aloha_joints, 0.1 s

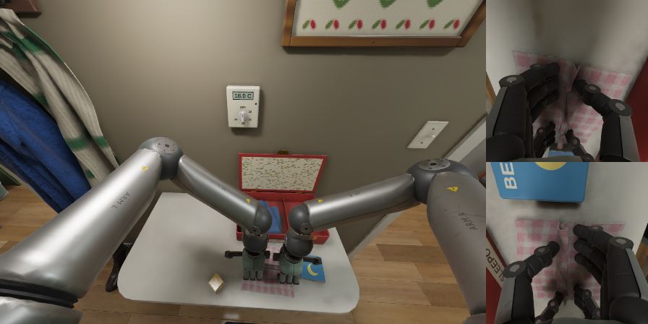R joints 89 30 -125 122 -59 -19 -2, 356 -144 18, 0 0 -100, -100 0 0, 19, tips 0 -20 145, 23 17 146, 0 17 147, -23 17 147. L joints 91 -1 -124 106 -57 -8 14, 362 -21 18, 0 0 -100, 100 0 0, 21, tips 0 20 144, 23 -18 146, 0 -18 146, -23 -18 146. Torso joints 781. Base. Camera 139 3 718, 77 4 -64, 5 -100 0
[1.592, -0.010, -2.164, 1.856, -0.992, -0.139, 0.244, 0.16, 0.000, 0.020, 0.144, 0.023, -0.018, 0.146, 0.000, -0.018, 0.146, -0.023, -0.018, 0.146, 1.553, 0.515, -2.182, 2.129, -1.037, -0.330, -0.043, 0.15, 0.000, -0.020, 0.145, 0.023, 0.017, 0.146, 0.000, 0.017, 0.147, -0.023, 0.017, 0.147, 0.781, 0.000, 0.000, 0.000]

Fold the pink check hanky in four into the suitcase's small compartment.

[1.588, -0.011, -2.168, 1.851, -0.989, -0.139, 0.241, 0.07, 0.000, 0.009, 0.141, 0.023, -0.013, 0.145, 0.000, -0.012, 0.145, -0.023, -0.013, 0.145, 1.548, 0.515, -2.185, 2.124, -1.033, -0.333, -0.047, 0.07, 0.000, -0.012, 0.142, 0.023, 0.013, 0.145, 0.000, 0.013, 0.146, -0.023, 0.013, 0.146, 0.780, 0.000, 0.000, 0.000]
